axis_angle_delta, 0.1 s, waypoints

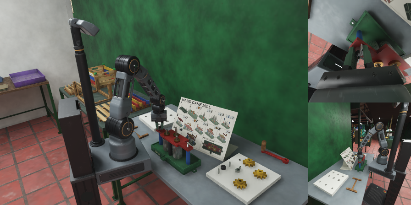R 332 163 167, 1 0 -100, 90 -43 1, 20. Base. Camera -99 -1101 918, 28 87 -40, 94 -33 -7

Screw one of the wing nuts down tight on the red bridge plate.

position: 0.0 0.0 0.0; rotation: 0.02 0.00 -1.00 26.6; gripper: 1.3
base: 0.0 0.0 0.0
